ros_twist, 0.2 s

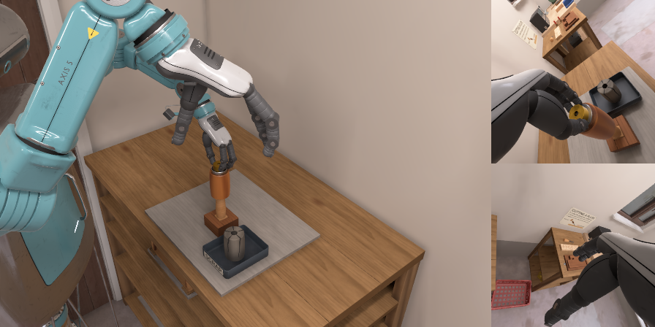R 532 -196 674, 0 0 -100, 100 0 0, 96, tips 15 -12 123, 21 106 124, 4 106 125. L 416 341 246, -1 0 -100, -83 56 0, 22, tips 15 -28 124, 24 -65 125, 5 -66 125. Base. Camera 626 -704 1005, -10 81 -58, 99 12 -1

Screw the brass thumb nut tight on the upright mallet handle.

right_twist: {linear: {x: 0.000, y: 0.000, z: 0.000}, angular: {x: 0.00, y: 0.00, z: 0.00}}
right_gripper: {position: 0.096}
right_thumb: {thumb_x: 0.000, thumb_y: 0.000, thumb_z: 0.000}
right_index: {index_x: 0.000, index_y: 0.000, index_z: 0.000}
right_middle: {middle_x: 0.000, middle_y: 0.000, middle_z: 0.000}
left_twist: {linear: {x: 0.002, y: 0.001, z: 0.001}, angular: {x: 0.00, y: 0.00, z: -1.55}}
left_gripper: {position: 0.008}
left_thumb: {thumb_x: 0.000, thumb_y: 0.000, thumb_z: 0.000}
left_index: {index_x: 0.000, index_y: 0.000, index_z: 0.000}
left_middle: {middle_x: 0.000, middle_y: 0.000, middle_z: 0.000}
cmd_vel: {linear: {x: 0.000, y: 0.000}, angular: {z: 0.00}}
